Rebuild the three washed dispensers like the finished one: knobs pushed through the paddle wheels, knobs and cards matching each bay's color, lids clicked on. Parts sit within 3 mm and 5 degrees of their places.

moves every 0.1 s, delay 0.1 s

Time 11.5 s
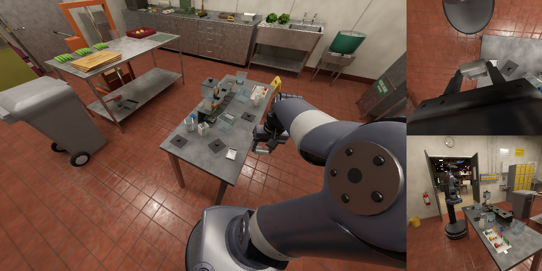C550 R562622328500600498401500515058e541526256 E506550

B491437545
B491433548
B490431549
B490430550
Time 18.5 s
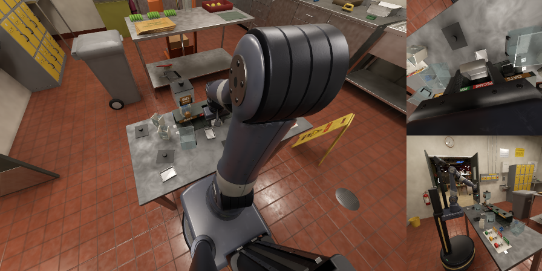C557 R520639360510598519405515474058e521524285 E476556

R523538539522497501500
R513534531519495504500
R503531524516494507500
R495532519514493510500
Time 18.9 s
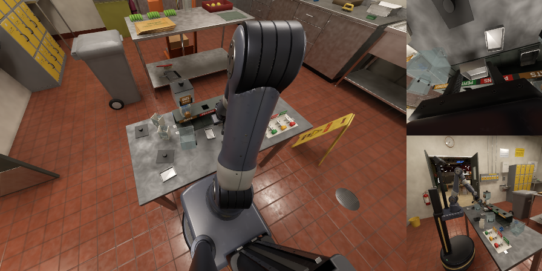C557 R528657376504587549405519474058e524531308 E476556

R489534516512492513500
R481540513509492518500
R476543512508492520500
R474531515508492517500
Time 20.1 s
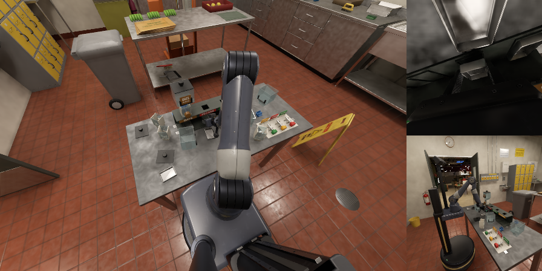C557 R509680400467569564409494459058e527557343 E476556

hold
hold
hold
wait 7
R500504499
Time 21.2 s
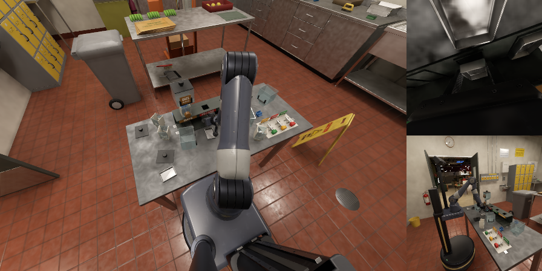C557 R508680401467569564409494459058e526557344 E476556

R500508499
R502506500
R504502500
R503501498501500497500
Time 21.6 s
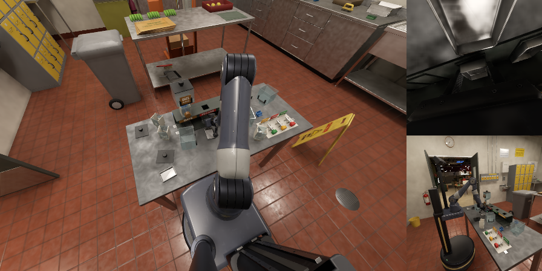C557 R509682401467569564409494459058e527559345 E476556

R502501496503501495500
R502501494502501496500
R502500494
R502500495
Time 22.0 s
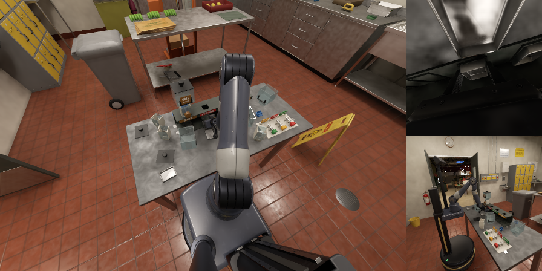C557 R510683400471569566408500460058e526559346 E476556

hold
R502500495
hold
hold
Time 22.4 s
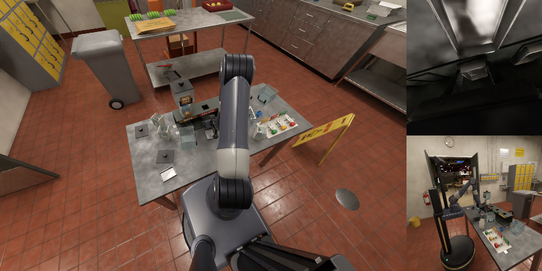C557 R510683400471569566408500460058e526559346 E476556

R500502497495499498500
R499504499492499496512
R500503499494500497500
R500500499
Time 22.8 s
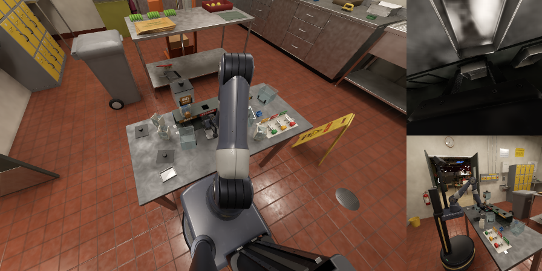C557 R509684400473574561409500460070e524558345 E476556

hold
R500499498
R504495492
R508490485
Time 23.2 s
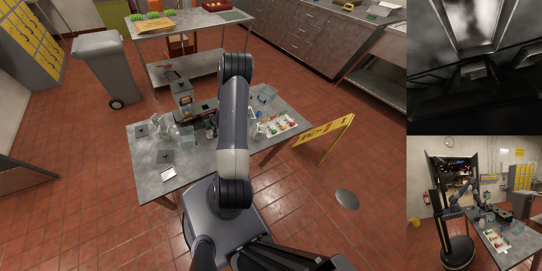C557 R509684399473575561409500460070e524558345 E476556

R511485478
R513482475500501499508
R513472479499504498500
R510462486499507497500
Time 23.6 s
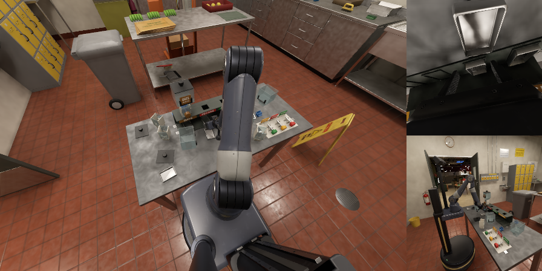C557 R514677390474575561408500461078e527552339 E476556

R502452491499508495500
R495445493498509493500
R489450491496510493500
R484458487493510494500
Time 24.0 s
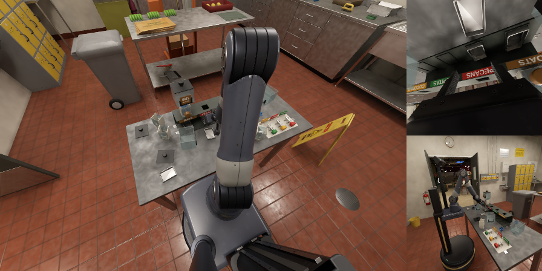C557 R514656387488578561404507473078e523535318 E476556

R473463485491508496500
R462466484491507498500
R452472481490506500500
R445478479488506502500
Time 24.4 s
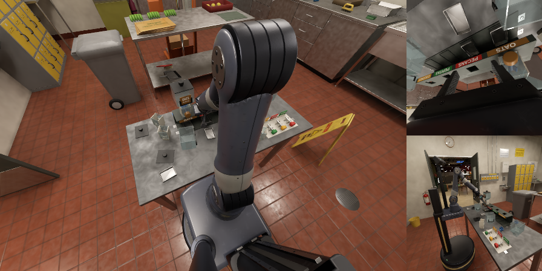C557 R501641381499586552402509483078e517527298 E476556

R442486479486504503500
R440493479486503503500
R438500480486503502500
R438506484486503502500
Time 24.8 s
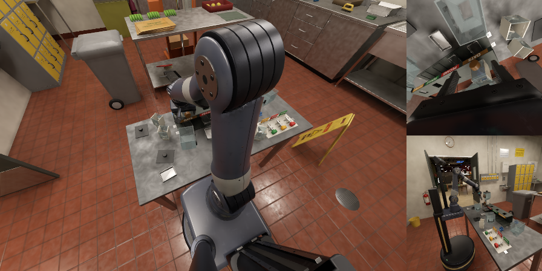C557 R476635372499594535401503489078e511527294 E476556

R438511492487503504500
R440516499489504506500
R448526503489506504500
R458536504487508501500
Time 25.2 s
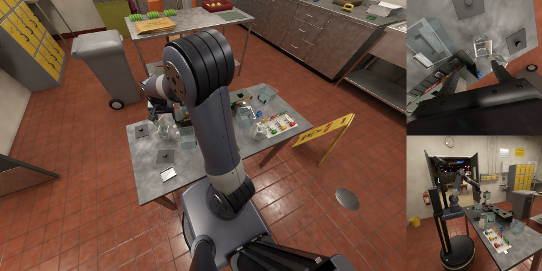C557 R450640369496598518400496495078e498532304 E476556

R478537501487507499500
R496533496489506498500
R504525496494503498500
R502518499
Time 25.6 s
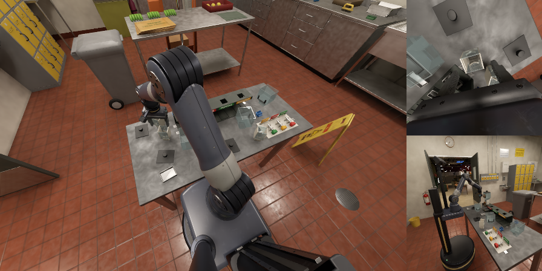C557 R442655369499600501400499505078e486543316 E476556

R501510500
hold
hold
hold
hold
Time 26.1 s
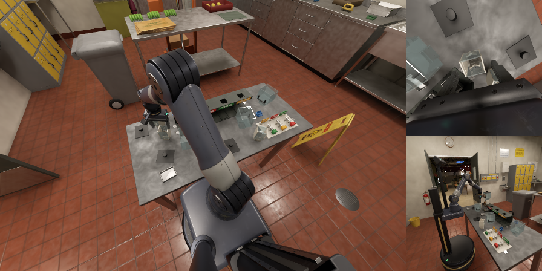C557 R442658369499600500400499505078e484546319 E476556

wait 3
R504505501
R506511503
R505519503
R502524501500500500489
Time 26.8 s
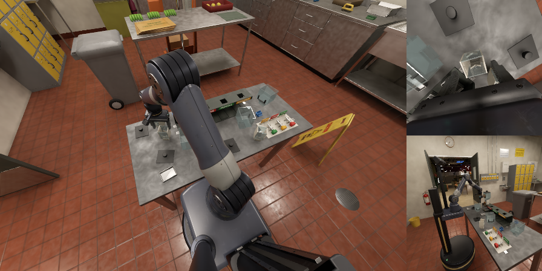C557 R443661370499600500400499505078e484547320 E476556

R501522500
R501515500
R501507499
hold
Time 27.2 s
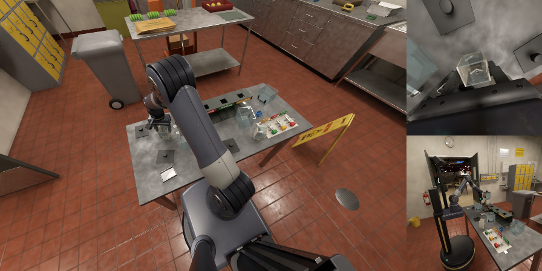C557 R443670370499600500400499505067e481551324 E476556

hold
R501499500500500500487
hold
hold
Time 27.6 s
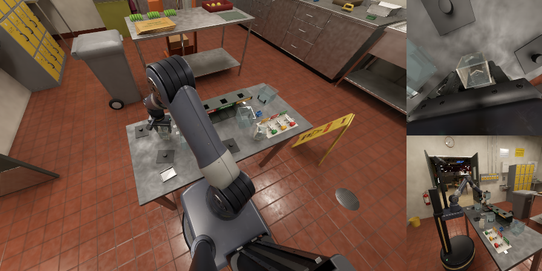C557 R443670370500600500400500505065e481551324 E476556

hold
hold
hold
R501489499
R503476498
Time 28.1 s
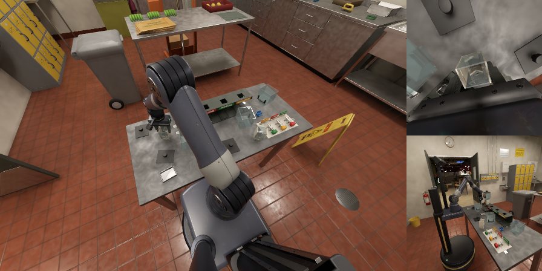C557 R443670370500600500400500505058e481551324 E476556

R510460495
R518448492
R524442489
R527441488
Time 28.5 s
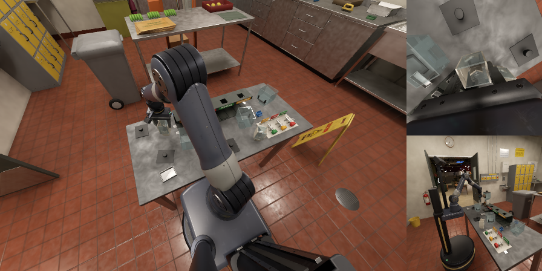C557 R449648367499600500400499505058e491539313 E476556

R529442489
R530442491
R532443492500499500500
R534444493500498500500
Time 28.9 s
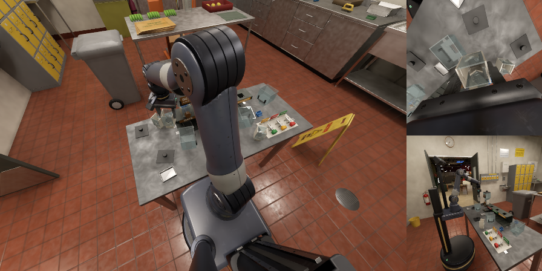C557 R462624363499600501400499505058e505529299 E476556

R537444495500496499500
R538446498500495499500
R541448503500494499500
R544451508500493499500
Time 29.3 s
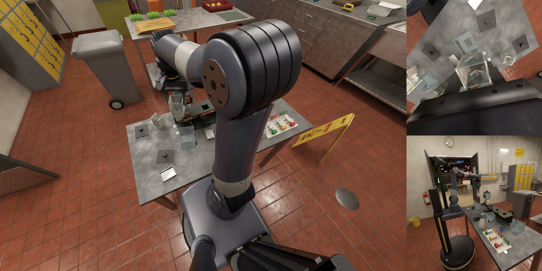C557 R478601362499600501400499498058e516525288 E476556

R547460517500491499500
R549472526500490500500
R545492538500490500500
R538512547500490499500
